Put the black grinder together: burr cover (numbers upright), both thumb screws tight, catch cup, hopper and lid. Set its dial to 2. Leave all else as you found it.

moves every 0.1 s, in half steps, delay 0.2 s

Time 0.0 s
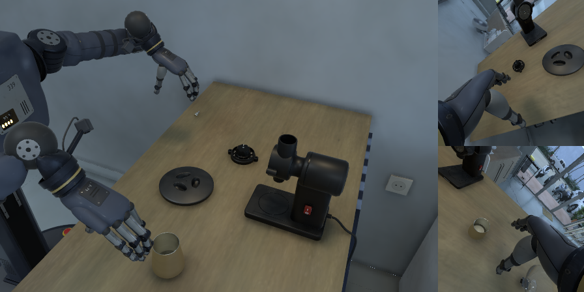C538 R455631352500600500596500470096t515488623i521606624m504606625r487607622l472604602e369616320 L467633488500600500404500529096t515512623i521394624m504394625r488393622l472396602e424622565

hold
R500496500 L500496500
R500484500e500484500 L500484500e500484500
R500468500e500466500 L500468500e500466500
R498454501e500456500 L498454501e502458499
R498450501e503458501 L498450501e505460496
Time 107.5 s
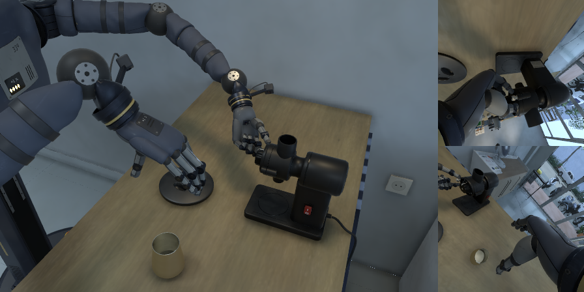C538 R477606366500600500599500483096t515488623i521606624m504606625r487607622l472604602e397591323 L531636426537488408507402516013t512474625i515436625m506456574r490460566l479461560e456589520

L500498498
hold
Lt500499500i500502500
Lt500495500i500505500
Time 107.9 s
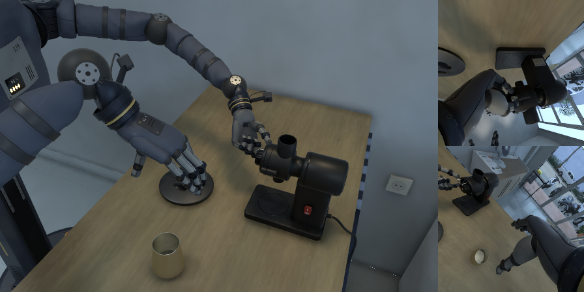C538 R478606366500600500599500483096t515488623i521606624m504606625r487607622l472604602e397591323 L531637426539479410512404527010t515471624i515435625m506456574r490460566l479461560e455596521

Li501505500
Lt500498500i501507500
Lt500500499i501508499
Li501509499
Li501511499
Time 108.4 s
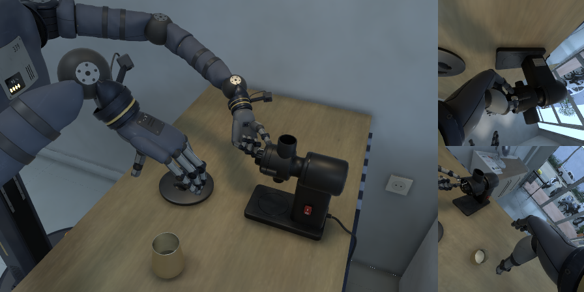C538 R478606366500600500599500483096t515488623i521606624m504606625r487607622l472604602e397591323 L531637426538479410512404527007t515469625i515436627m506457574r490460566l479461560e455596522

hold
hold
Lt501488497i503516494m500500499r500500499l500500499
Lt502476492i505527487m500500497r500500497l500500497
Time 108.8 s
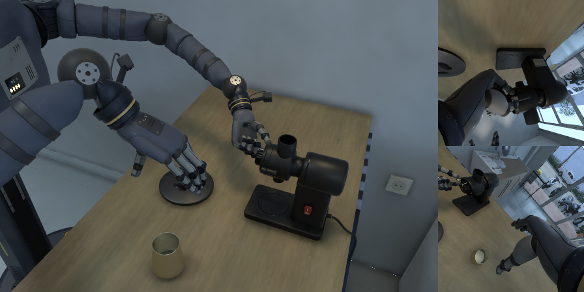C538 R478606366500600500599500483096t515488623i521606624m504606625r487607622l472604602e397591323 L531637426538480410512404527007t515470624i515440627m506457574r490460566l479461560e455596522

Lt505465484i508536478
Lm500500497r500500497l501500497
Lt504467484m500500497r500500497l501499498
Li507532481m500500497l501499498
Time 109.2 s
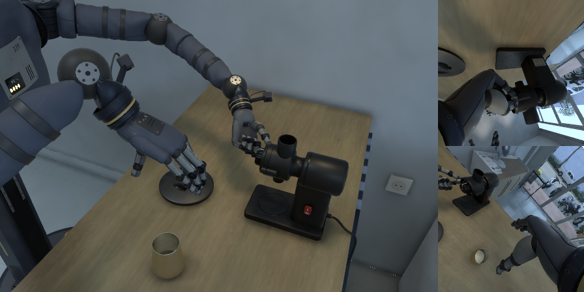C538 R478606366500600500599500483096t515488623i521606624m504606625r487607622l472604602e397591323 L531637426538479410512404527000t515467624i517448625m506456571r490460563l479461557e455596521

Lm500500497r500500497l500500498
hold
Li507533480m500500497r500499497l500500498
L499498494508500497500
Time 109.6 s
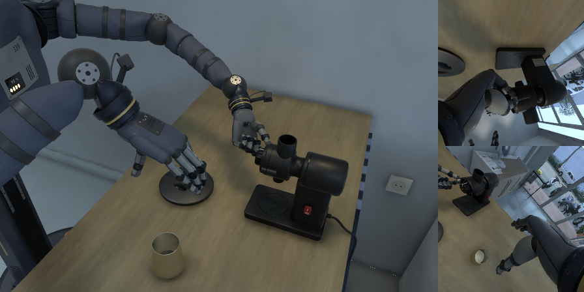C538 R478606366500600500599500483096t515488623i521606624m504606625r487607622l472604602e397591323 L531637426539479410512404527000t515466623i517448625m506456568r490460560l479460555e455596522

L499496496519500493500m500500497l500499498
L499496496525500490500m500499498r499499498
L499496494527500489500
L499496494527500489500
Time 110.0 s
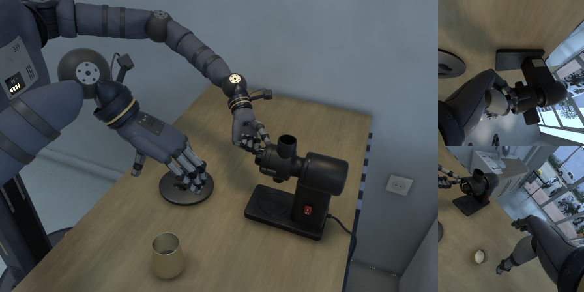C538 R478606366500600500599500483096t515488623i521606624m504606625r487607622l472604602e397591323 L531636426538484409509403521000t515466623i517448625m507456565r490459558l479460552e455593521

L499496494527502489500m500499499r500498499l500499499
L499496494525502490500
L499496494525500490500
L497496492527500489500
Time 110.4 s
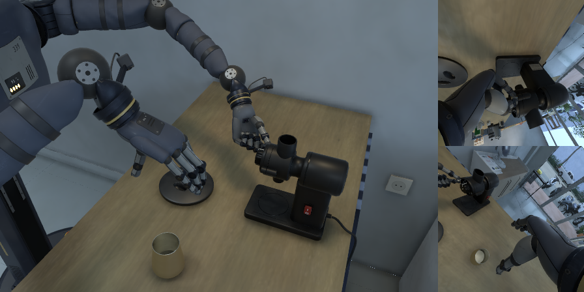C538 R478606366500600500599500483096t515488623i521606624m504606625r487607622l472604602e397591323 L531636427537498407502400502000t515466623i517448625m507455563r490458556l478459551e456582518

L497498492526500487500
L499498492527500489500
L499498492527500489500
L497498492527500489500
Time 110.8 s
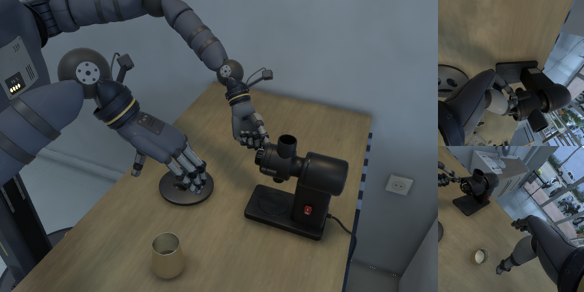C538 R478606366500600500599500483096t515488623i521606624m504606625r487607622l472604602e397591323 L531636427538512408493401484000t515466623i517448625m507454563r490457556l478458551e456570513

L499498492527500489500e490460453
L499500492519500493500
L499502492509500496500
hold
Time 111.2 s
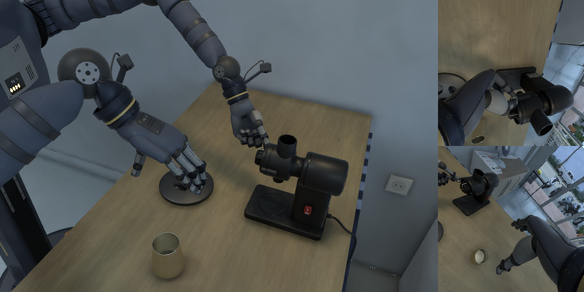C538 R478606366500600500599500483096t515488623i521606624m504606625r487607622l472604602e397591323 L531636427539526412486407466000t515466623i517448625m507454563r490457556l478458551e455560503

hold
Lt503471488i506530483
Lt501486496i502514494
Lt500501500i500499500
Lt500502500i500498500
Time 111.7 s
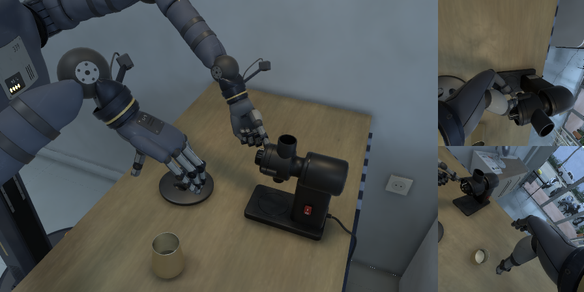C538 R477605366500600500599500483096t515488623i521606624m504606625r487607622l472604602e397591323 L531635427540529413484409463000t516466623i517448625m507454563r490457556l478458551e454559501

L499504492t500503500i500498500
Lt500505500i500497499
Lt499511501i499488500m500500502r500501502l500501501
Lt499521501i499480499m500502507r500502506l501502505
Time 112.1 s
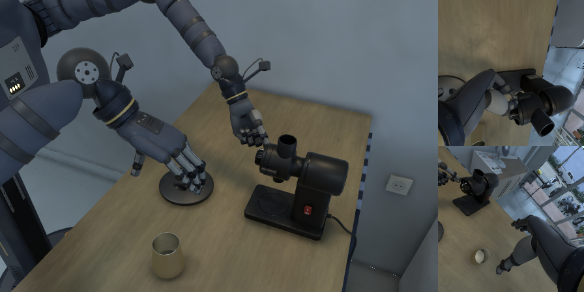C538 R477605366500600500599500483096t515488623i521606624m504606625r487607622l472604602e397591323 L531635427540529413484409463002t516466623i516444626m507454563r490457556l478458551e454559501

Lt498523501i499484500m500501504r500502504l500501504
Lt498524501m500501506r500503504l500501503
Lt498521501m500500506r500502504l501502503
Ll501502503
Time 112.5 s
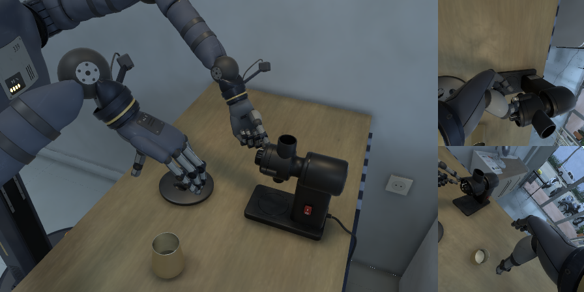C538 R478606366500600500599500483096t515488623i521606624m504606625r487607622l472604602e397591323 L531636427540529413485409462018t516475622i515427625m507456568r490459560l478460554e454559501

Lt500495501
Lt501489501r500500502l500500501
L499500504t501487501l500499501
L493500507t501487500r500499501e501500514
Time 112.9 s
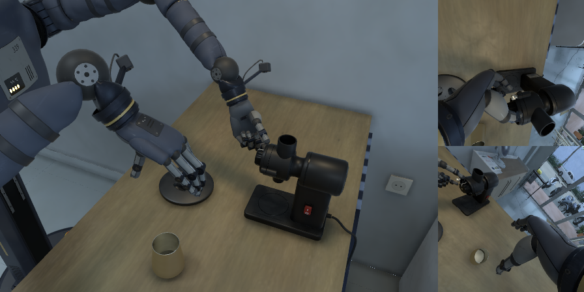C538 R477606365500600500599500483096t515488623i521606624m504606625r487607622l472604602e397591323 L531636425540529413484409462039t514494624i515425625m507456574r490461564l479462558e454559501

L486500513t500489499r500499501l500499501
L474496525t500493499
L462490537t500499500e489466541
L467492530t500502500
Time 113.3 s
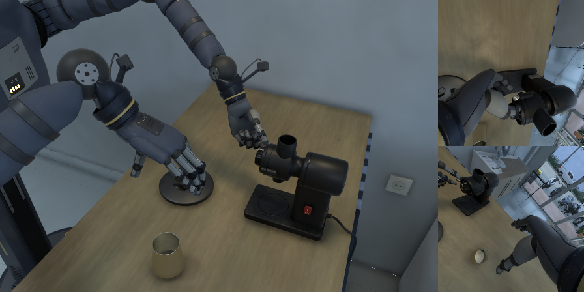C538 R478606366500600500599500483096t515488623i521606624m504606625r487607622l472604602e397591323 L530636427540529413484409462025t515480624i515425625m507456574r490460566l478461559e454558503

L484496513
hold
hold
hold
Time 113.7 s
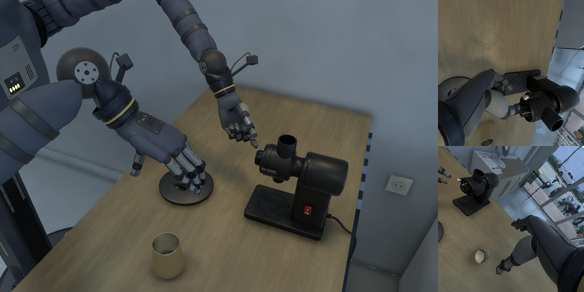C538 R477605366500600500599500483096t515488623i521606624m504606625r487607622l472604602e397591323 L523634433540529413484409462024t515480624i515425625m507456574r490460566l478461559e452553509

hold
L498498502
L500498500
hold
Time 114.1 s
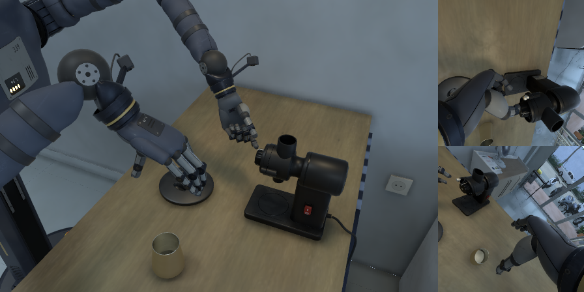C538 R478606366500600500599500483096t515488623i521606624m504606625r487607622l472604602e397591323 L524635432540529413484409462025t515480624i515425625m507456574r490460566l478461559e452553509

hold
hold
L502502498487504506500t500499500
L503506495474508513500t500491500i500509500
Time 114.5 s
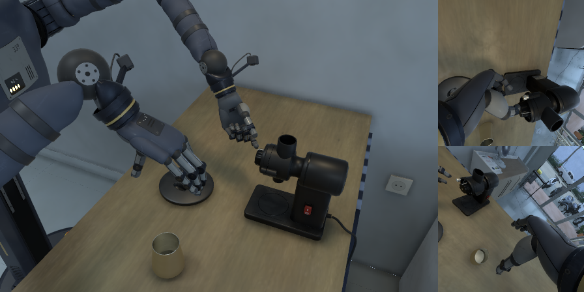C538 R478606366500600500599500483096t515488623i521606624m504606625r487607622l472604602e397591323 L524634432540529413484409462025t515480624i515425625m507456574r490460566l478461559e452553509

L510508500468508514500t500496500i500503500
L512506500468508512500t501485497i502514497m500500498r500500498l501500499
L508506497470508512500t500497500i500504500m500500501r499500500l501500500
L505506493470510513500i499501501r500500501
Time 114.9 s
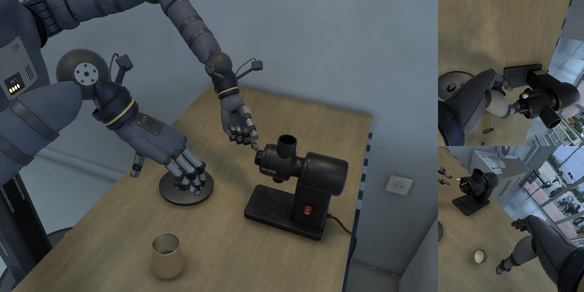C538 R477606366500600500599500483096t515488623i521606624m504606625r487607622l472604602e397591323 L524635431534518408490403477017t515475624i515430625m507456574r490460566l478461559e455566520

L507506493468510514500t499502502i499499502r500500501l500500501
L509508496468508514500t500494499i501507499m500500499
L509508496470508512500t502478493i504522492m500500497r500500497l500500498
L507506495470508512500t500501500i499500500m499500500r500500499l500501500
